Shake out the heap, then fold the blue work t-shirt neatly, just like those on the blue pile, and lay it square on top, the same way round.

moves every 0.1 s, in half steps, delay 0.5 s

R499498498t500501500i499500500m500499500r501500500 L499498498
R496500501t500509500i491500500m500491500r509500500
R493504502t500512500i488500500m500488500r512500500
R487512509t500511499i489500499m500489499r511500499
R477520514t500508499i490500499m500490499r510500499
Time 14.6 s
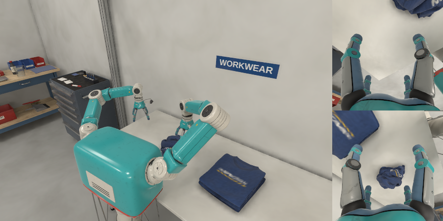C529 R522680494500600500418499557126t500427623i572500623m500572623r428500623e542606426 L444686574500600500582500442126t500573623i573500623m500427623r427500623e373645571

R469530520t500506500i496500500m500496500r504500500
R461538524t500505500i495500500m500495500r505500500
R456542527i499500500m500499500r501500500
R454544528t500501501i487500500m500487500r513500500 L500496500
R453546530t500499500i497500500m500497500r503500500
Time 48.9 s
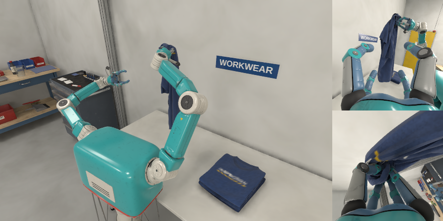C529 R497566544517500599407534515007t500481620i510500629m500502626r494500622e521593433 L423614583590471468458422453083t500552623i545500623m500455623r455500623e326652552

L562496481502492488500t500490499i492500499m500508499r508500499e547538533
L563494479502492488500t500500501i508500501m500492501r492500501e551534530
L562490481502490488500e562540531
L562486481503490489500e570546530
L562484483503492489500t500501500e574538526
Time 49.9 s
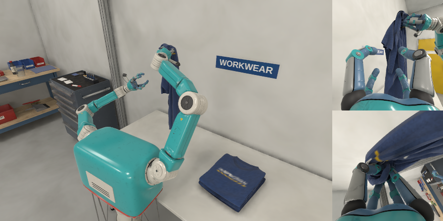C529 R497566544517501599407534515007t500481620i510500629m500502626r494500622e521593433 L458615574585450481449436442064t500540624i538500623m500462623r462500623e349672568

L506494495
hold
hold
hold
hold
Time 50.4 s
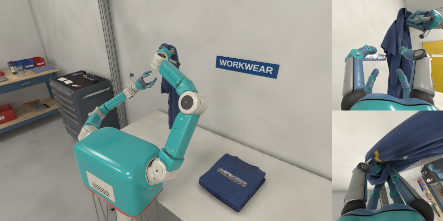C529 R497566544517501599407534515007t500481620i510500629m500502626r494500622e521593433 L470611571581443485447442438066t500540623i540500623m500460623r461500623e366679572

hold
L501496498t500496500i497500500m500503500r503500500
L503494497t500495500i495500500m500505500r505500500
L508490494t500495500
L512488493t500496500i495500500m500505500r505500500
L517484493t500496499
L519484491t500492498i489500498m500511498r511500498
L520482489502498501500t500498500i498500500m500502500r502500500
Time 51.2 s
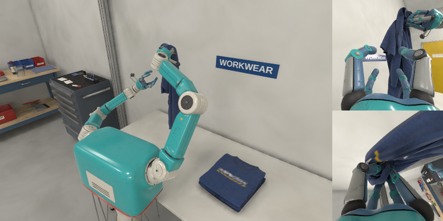C529 R497566544517501599407534515007t500481620i510500629m500502626r494500622e521593433 L471611571580442485447442438065t500539623i539500623m500461623r461500623e368680572

L519482491t500502501i501500501m500499501r498500501
L519480491i504500501m500496501r496500501
L521482492
L521480494t500501500
L519480493
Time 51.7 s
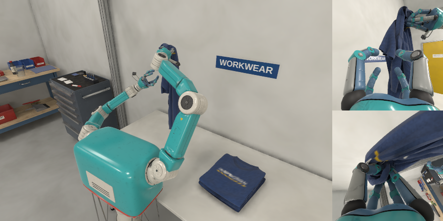C529 R497566544517501599407534515007t500481620i510500629m500502626r494500622e521593433 L474608570580442485447442438052t500532623i533500623m500467623r467500623e372677573

L519480493
L518480495
L516482494
L512484495
L507488496
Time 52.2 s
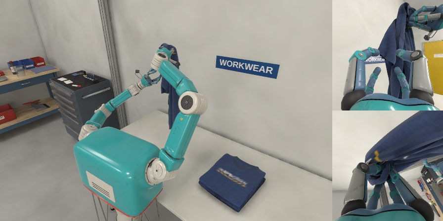C529 R497566544517501599407534515007t500481620i510500629m500502626r494500622e521593433 L481603568581443486448442437051t500532623i532500623m500468623r468500623e378674574

L503490497
hold
hold
hold
hold
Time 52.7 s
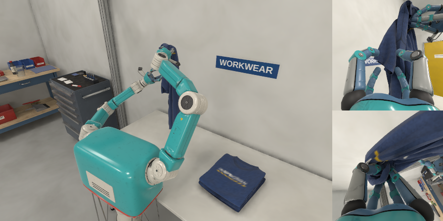C529 R497566544517501599407534515007t500481620i510500629m500501626r494500622e521593433 L485600567581442486448442437052t500533623i533500623m500467623r468500623e383670574

Lt500495500i496500500m500504500r504500500
Li495500500m500505500r505500500
Lt500495500i495500500m500505500r505500500
Lt500495500i495500500m500505500r505500500
Lt500495500i495500500m500505500r505500500
Lt500495500i495500500m500505500r505500500
Lt500495500i495500500m500505500r505500500
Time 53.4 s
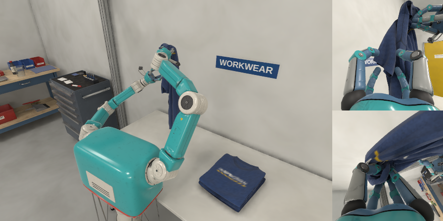C529 R497566544517501599407534515007t500481620i510500629m500501626r494500622e521593433 L486598567581443486448442437050t500532623i532500623m500468623r468500623e384669574

Lt500495500i495500500m500505500r505500500
Lt500495500i495500500m500505500r505500500
Lt500495500i495500500m500505500r505500500
Lt500495500i495500500m500505500r505500500
Lt500495500i495500500m500505500r505500500
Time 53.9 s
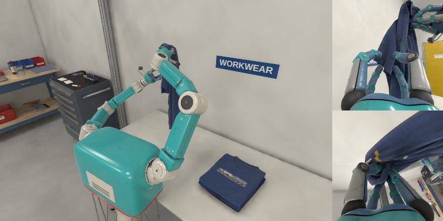C529 R497566544517501599407534515007t500481620i510500629m500501626r494500622e521593433 L486598567581443486448442437034t500523623i524500623m500476623r476500623e384669574

Lt500495500i495500500m500506500r506500500
Lt500495500i494500500m500506500r506500500
Lt500495500i494500500m500506500r506500500
Lt500495500i494500500m500506500r506500500
Lt500494499i494500499m500507499r507500499
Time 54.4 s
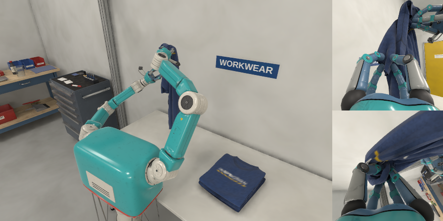C529 R497566544517501599407534515007t500481620i510500629m500501626r494500622e521593433 L486598567581443486448442437019t500515623i518500623m500482623r483500623e384669574

Lt500494499i493500499m500508499r508500499
Lt500493499i492500499m500510500r510500500
Lt500494497i491500496m500511495r514500497
Lt500483490i476500485m500526483r526500483
Lt500475482i465500473m500536470r538500470
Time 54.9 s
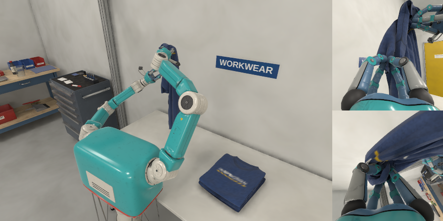C529 R497566544517501599407534515007t500481620i510500629m500501626r494500622e521593433 L486598567581443486448442437007t500509624i511500624m500489624r489500624e384669574

Lt500473480i463500469m500539466r541500465
Lm500538467r540500466
hold
hold
hold
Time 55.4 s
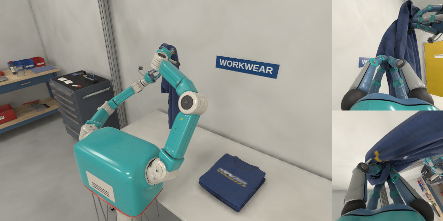C529 R497566544517501599407534515007t500481620i510500629m500501626r494500622e521593433 L486598567581443486448442437002t500506625i509500625m500491626r491500627e384669574

Lr539500467
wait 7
L497494503499500502500
L491490508501498504500
L485484514504498507500
L482478520505496512500
L477468527506494514500
L474462530507494517500
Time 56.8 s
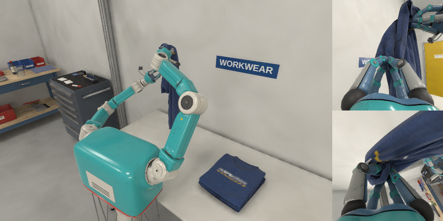C529 R497566544517501599407534515007t500481620i510500629m500501626r494500622e521593433 L486598567581443486448442437001t500506625i507500625m500492626r492500627e384669574

L470458529507494519500
L470456524506494521500
L473454519508492521500
L474452515511490520500
L475450513511488520500
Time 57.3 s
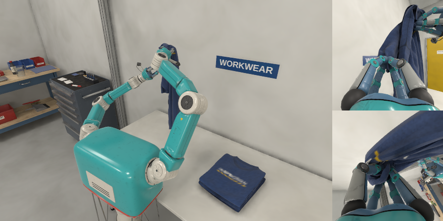C529 R497566544517501599407534515007t500481620i510500629m500501626r494500622e521593433 L483594572586450487455440434001t500506625i507500625m500492626r493500626e375656573

L475448513509488519500
L476444510508488521500
L479444506510488522500
L485450502509490517500
L489458501508492515500
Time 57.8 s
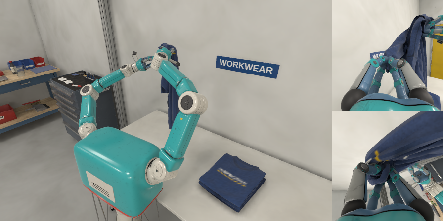C529 R497566544517500599407534515007t500481620i510500629m500501626r494500622e521593433 L477585579593466489469438428001t500506625i507500625m500492626r493500626e364631564

L491470502505494510500
L494480498503496505500
hold
hold
hold
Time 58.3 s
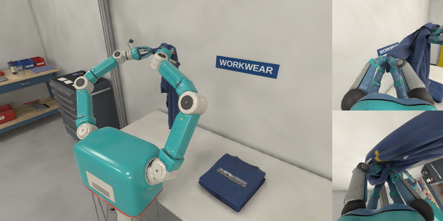C529 R497566544517500599407534515007t500481620i510500629m500501626r494500622e521593433 L471571582599486497490441420001t500506625i507500625m500492626r493500626e364613552

hold
L499496498
hold
hold
hold
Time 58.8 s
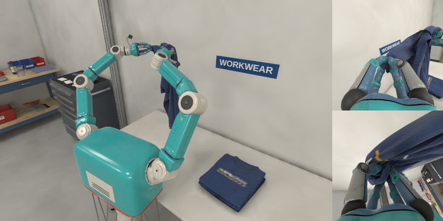C529 R497566544517500599407534515007t500481620i510500629m500501626r494500622e521593433 L470567583600491500495443418001t500506625i507500625m500491626r493500626e366609549

hold
hold
hold
hold
hold
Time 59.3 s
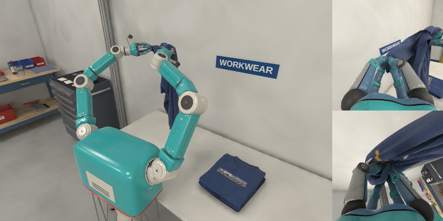C529 R497566544517500599407534515007t500481620i510500629m500501626r494500622e521593433 L470567583600491500495443418001t500506625i507500625m500491626r493500626e366609549

hold
hold
hold
hold
hold
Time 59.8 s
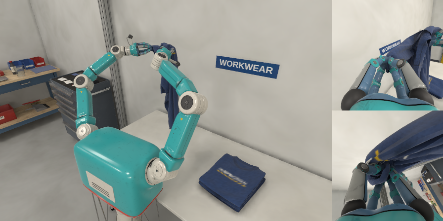C529 R497566544517500599407534515007t500481620i510500629m500501626r494500622e521593433 L470567583600491500495443418001t500506625i507500625m500491626r493500626e366609549

hold
hold
hold
hold
Rt500513493i455500467m500463470r529500477
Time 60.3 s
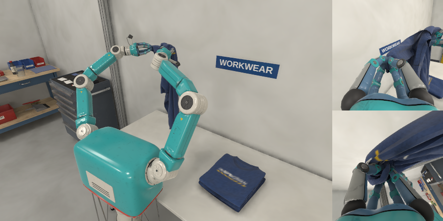C529 R497566544517500599407534515007t500481620i510500629m500501626r494500622e521593433 L470567583600491500495443418001t500506625i507500625m500491626r493500626e366609549

Rt500503498i473500483m500481486r512500490
Rt500485502i498500494m500506497r481500501
Rt500476503i525500496m500533499r463500501
Rt500476502i535500493m500545497r462500501
Rt500482500i534500493m500542496r471500499
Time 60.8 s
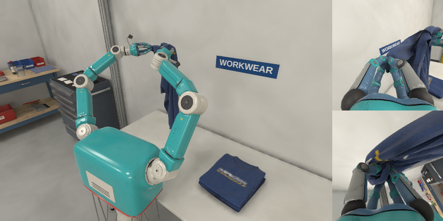C529 R497566544517500599407534515007t500481620i510500629m500501626r494500622e521593433 L470567583600491500495443418001t500506625i507500625m500491626r493500626e366610549

Rt500489499i519500497m500522497r488500499
Rt500499500i507500499m500507499r498500500
Rt500504500i501500501m500500501
Rt500505501m500499501
Ri499500501
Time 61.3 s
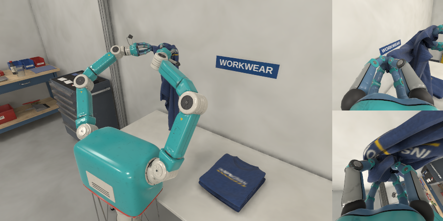C529 R497566544517500599407534515052t500459623i527500625m500524625r466500624e521593433 L470567583600491500495443418001t500506625i507500625m500491626r493500626e366610549

Rt500502500
Rt500501500
hold
hold
R499498498
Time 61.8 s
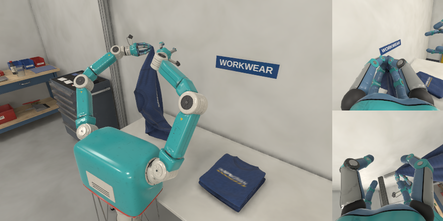C529 R497566544517500599407534515077t500454623i545500622m500545623r455500623e521593433 L470567583600491500495443418001t500506625i507500625m500491626r493500626e366610549

R497498495t500494500i506500500m500506500r494500500
R497496491498500499500t500486500i514500500m500514500r486500500
R494494479493500502500t500484500i516500500m500516500r484500500 L499496496502500501500
R490492464488498505500
R486490450484498506500r494500500 L499494496502498501500
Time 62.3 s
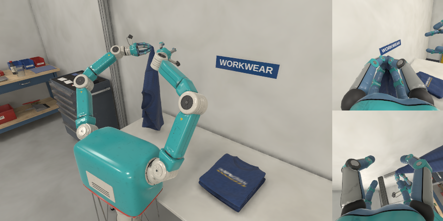C529 R497566544517500599407534515075t500456623i544500623m500544623r456500623e521593433 L470567583600491500495443418001t500506625i507500625m500491626r493500626e366609549

R483490438477496506500e509498484 L500492494
R488492436474496509500e512502487 L498492491504498501500
R502498444478494512500i501500500m500501500 L500494494503496503500
R513504456486494512500 L500494494503496503500
R524510463495494515500 L500492494
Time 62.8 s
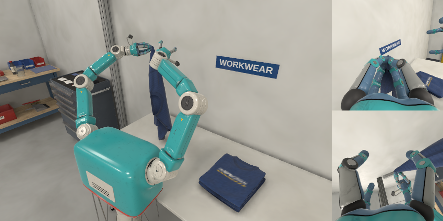C529 R496565540516505599407533513106t500440623i559500623m500559623r441500623e521593431 L470567582600492500495443418001t500506625i507500625m500491626r493500626e366609549

R529522465501492517500 L500492494502498501500
R534532464503492518500 L502492494504496501500
R536542463503492518500 L502492492
R536552463502492520500 L500492492504498501500
R538558463501492519500 L500492494504496501500
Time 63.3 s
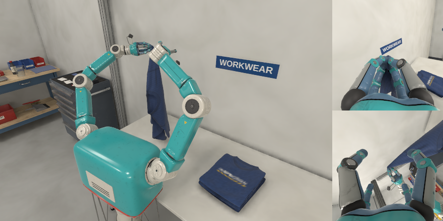C529 R495565526510525596403526504110t500439623i561500623m500562623r438500623e524593426 L471566581600493503499445416001t500506625i507500625m500491626r493500626e365608547

R540562466501492517500 L500490494
R540564466503492518500 L500490492502498501500
R536568469503492518500e537554440 L500492492503496503500
R533568472503492518500 L500492492
R529566473503492518500 L500492492504498501500
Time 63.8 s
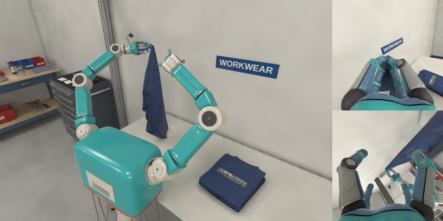C529 R504576516499523597400509497110t500439623i562500623m500562623r438500623e539603415 L471565580600495505501447415001t500506625i507500625m500491626r493500626e366606546

R527564479501492519500 L500492494504496501500
R524560484499492518500 L502492494
R521558485499490518500 L500490492504498501500
R519558485499490518500 L500490494504496501500
R519558487499490518500 L500490494
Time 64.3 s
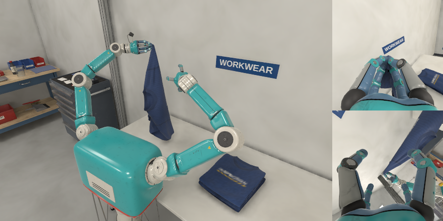C529 R513592509489520597401494490110t500439623i562500623m500562623r438500623e551617400 L472564579600496507505449414001t500506625i507500625m500491626r493500626e366604544

R518560489498488520500 L502490492502498501500
R518560489498488520500 L502492492504496501500
R520560489498488520500 L502492492504496501500
R517560491499488518500 L501490490504498501500
R517562493499488518500 L500488492504498501500
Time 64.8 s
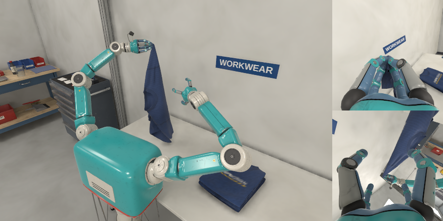C529 R520609504478516596404476482110t500439623i562500623m500562623r438500623e555630389 L472562577599497510507452413001t500506625i507500625m500491626r493500626e366603542

R517562493499488518500 L502490494501496502500
R517562493498488520500 L502492492501496502500
R516562494498488520500 L503490490504496501500
R516562496499490518500 L503490490
R518562497501490519500 L502492492504498501500
